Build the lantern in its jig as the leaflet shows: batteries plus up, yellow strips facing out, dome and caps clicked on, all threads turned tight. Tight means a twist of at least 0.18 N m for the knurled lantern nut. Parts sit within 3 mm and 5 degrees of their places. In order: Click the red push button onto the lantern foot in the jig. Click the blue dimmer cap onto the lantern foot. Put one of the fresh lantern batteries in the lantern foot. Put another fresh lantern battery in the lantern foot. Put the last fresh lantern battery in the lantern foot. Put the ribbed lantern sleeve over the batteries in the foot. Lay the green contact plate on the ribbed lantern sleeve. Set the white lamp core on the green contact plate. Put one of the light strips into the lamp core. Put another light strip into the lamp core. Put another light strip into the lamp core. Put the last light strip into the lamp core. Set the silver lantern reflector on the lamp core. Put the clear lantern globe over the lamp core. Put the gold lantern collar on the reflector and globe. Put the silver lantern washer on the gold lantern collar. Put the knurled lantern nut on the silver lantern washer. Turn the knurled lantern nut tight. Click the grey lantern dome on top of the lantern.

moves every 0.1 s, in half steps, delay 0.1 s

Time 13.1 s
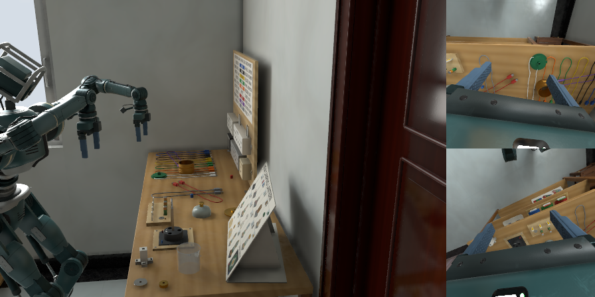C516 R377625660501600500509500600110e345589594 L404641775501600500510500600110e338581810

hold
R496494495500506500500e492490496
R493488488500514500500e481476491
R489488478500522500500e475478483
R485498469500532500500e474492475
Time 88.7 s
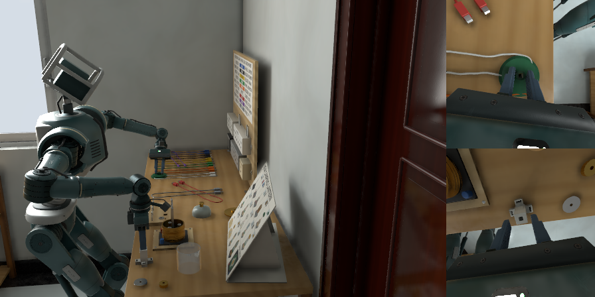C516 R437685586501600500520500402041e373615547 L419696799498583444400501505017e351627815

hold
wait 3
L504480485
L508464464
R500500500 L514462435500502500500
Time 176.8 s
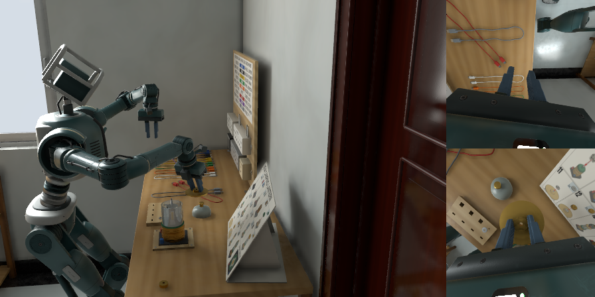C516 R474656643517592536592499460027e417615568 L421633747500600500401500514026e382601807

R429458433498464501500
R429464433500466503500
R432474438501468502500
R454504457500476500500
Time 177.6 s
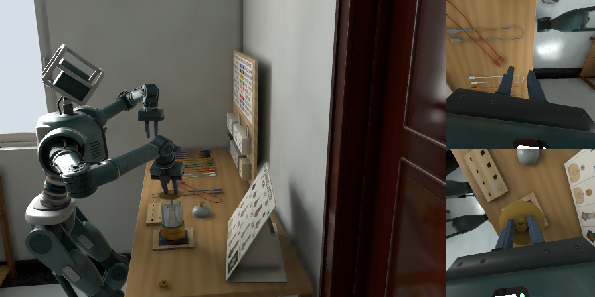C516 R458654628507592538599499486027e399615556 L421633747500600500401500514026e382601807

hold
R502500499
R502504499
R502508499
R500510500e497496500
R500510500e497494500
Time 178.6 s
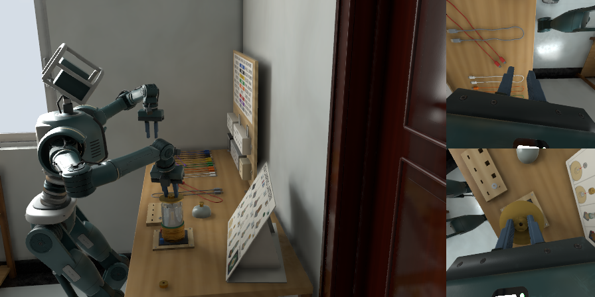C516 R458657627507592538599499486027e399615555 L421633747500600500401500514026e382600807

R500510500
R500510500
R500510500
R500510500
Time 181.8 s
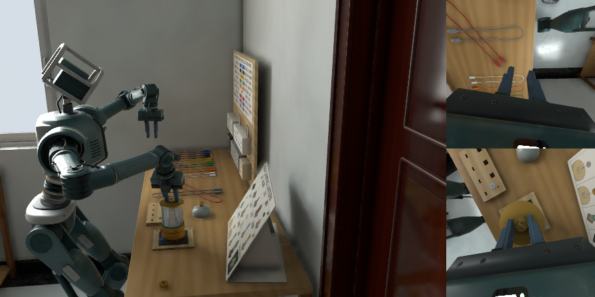C516 R458661627507591541599499486027e398616555 L421633747500600500401500514026e382600807

hold
hold
hold
hold
hold
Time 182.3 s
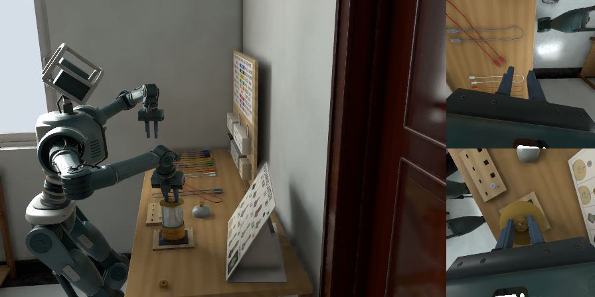C516 R458661627506591541599499486027e398616555 L421633747500600500401500514026e382600807

R498502501
hold
R498506501
R500508500
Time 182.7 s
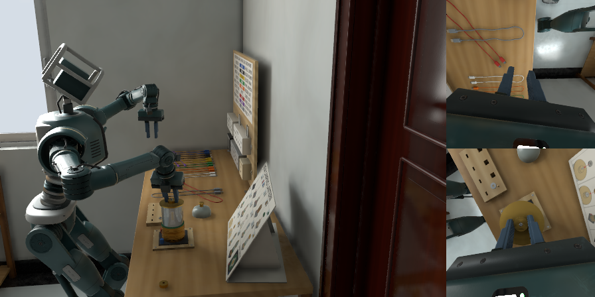C516 R458662628506591541599499486027e398616555 L421633747500600500401500514026e382600807

hold
hold
R500502500500500500510
hold
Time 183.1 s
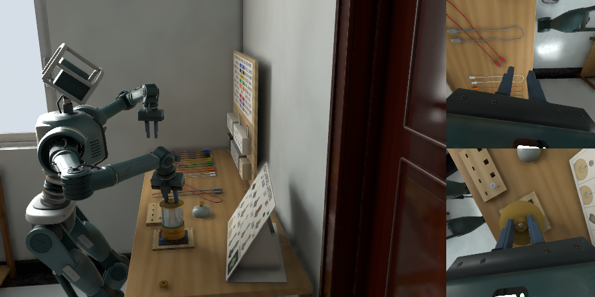C516 R458662628506591541599499486034e398616555 L421633747500600500401500514026e382600807

hold
hold
hold
hold
R500478500
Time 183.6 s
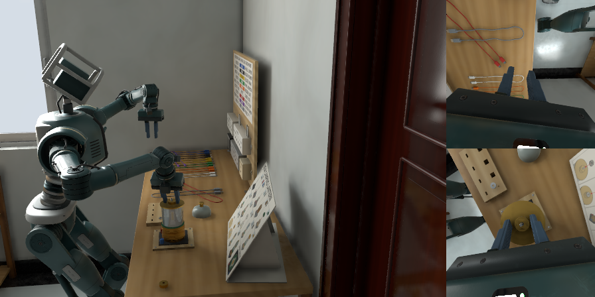C516 R458662628506591541599499486037e398616555 L421633747500600500401500514026e382600807

R501452502500498500497
R507440522496492501500
R512450543488486501500
R518496561484482502500
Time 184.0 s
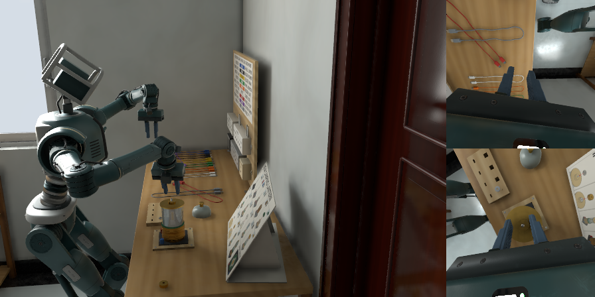C516 R459652632504593538600499492034e404614558 L421633747500600500401500514026e382600807

R521540572483478500500
R513566575482474499500
R502570570482474499500e565508561
R486574565480474497500
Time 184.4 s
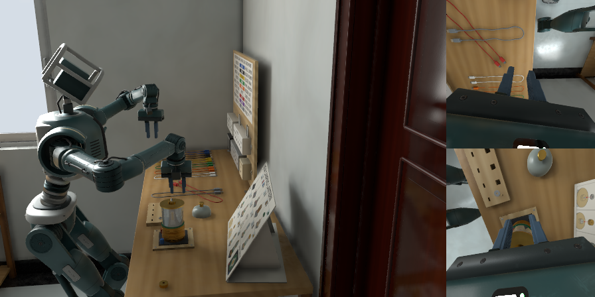C516 R461664648498597525599500510034e420616572 L421633747500600500401500514026e382601807

R469572560481472494500
R451570551482474496500
R439568542482476496500
R434564536484476495500
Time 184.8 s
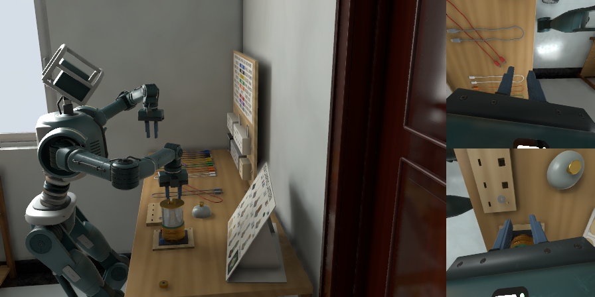C516 R452679660498599510595499530034e429620583 L421633747500600500401500514026e382601807

R437562532485478493500
R453554524489484496500
R472542516493490498500
R488522507
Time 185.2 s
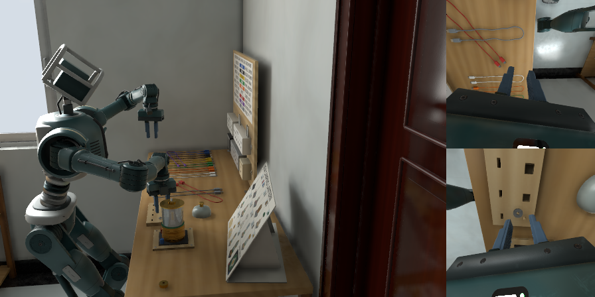C516 R441691665500600501591499542034e432625590 L421633747500600500401500514026e382601807

R496506501
hold
hold
R502514499
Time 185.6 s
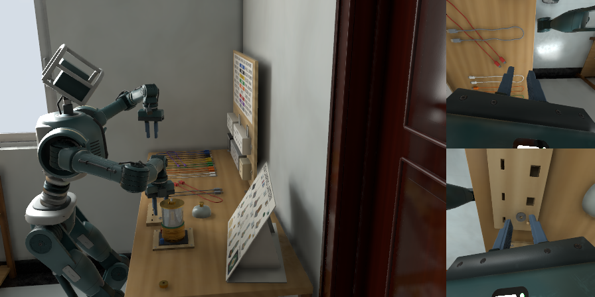C516 R441692665501600501591499542034e432625590 L421633747500600500401500514026e382601807

R502528499
R500528500
R500518500
hold
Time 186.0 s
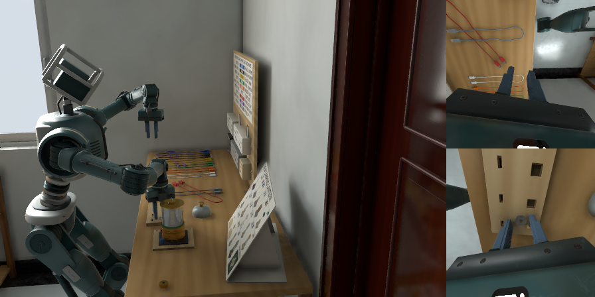C516 R441697665500600501591499542034e432628591 L421633747500600500401500514026e382601807

R500502500
R500502500500500500481
hold
hold
hold
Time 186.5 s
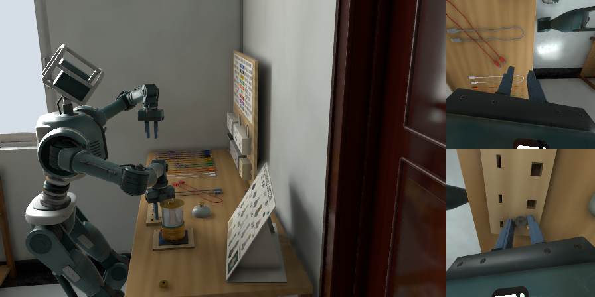C516 R441697665501600501591499542021e432628591 L421633747500600500401500514026e382601807

hold
hold
R500484500500500500492
R502462499
R504436495
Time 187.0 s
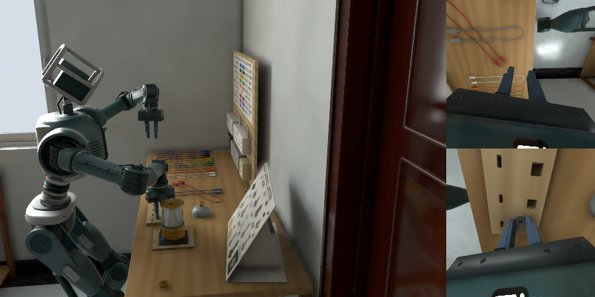C516 R441695665501600501591499542021e432626590 L421633747500600500401500514026e382601807

R503420490
R509412478
R513414468e487450472
R520420453500502500500
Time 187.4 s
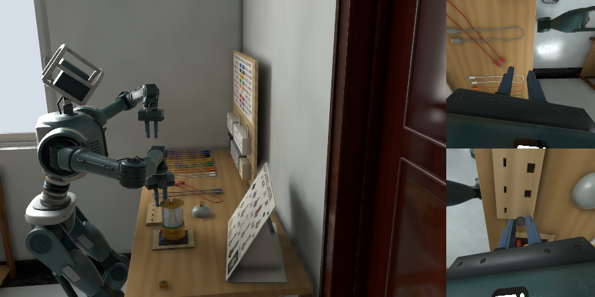C516 R442677662501600501591499542021e430617585 L421633747500600500401500514026e382601807

R525428442500504500500
R529440431
R533448426498502501500
R535452422498502501500
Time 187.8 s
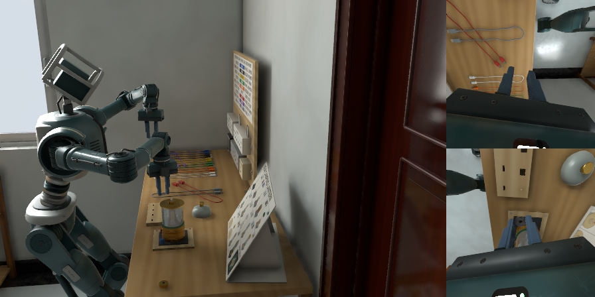C516 R448662648501600501592499540021e423611574 L421633747500600500401500514026e382601807

R534456421498504501500
R534466421
R531480427499502498500
R522504452499502498500
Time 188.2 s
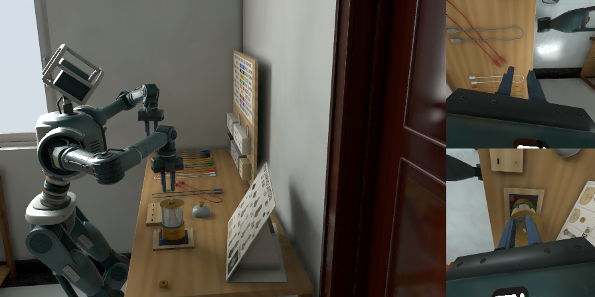C516 R456654631500600501592500538021e415610566 L421633747500600500401500514026e382601807

R509526478
R502524493
hold
hold
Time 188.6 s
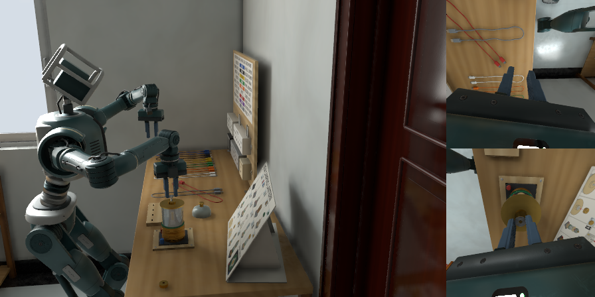C516 R458657626501600500593499538021e413611565 L421633747500600500401500514026e382601807

hold
hold
R501504502
R501508502
R500512500
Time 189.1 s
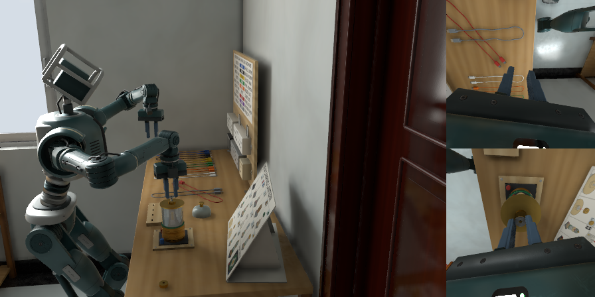C516 R458658626501600500593499538021e413611565 L421633747500600500401500514026e382601807

R500512500
R500510500e500498500
R500510500e500498500
R500510500e500500500
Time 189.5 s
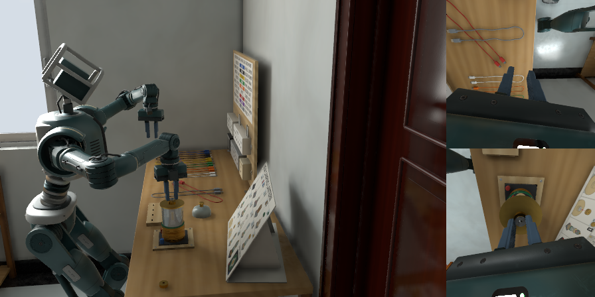C516 R458661626501600500593499538021e413611565 L421633747500600500401500514026e382600807

R500510500e500504500
Re500502500
hold
hold
hold
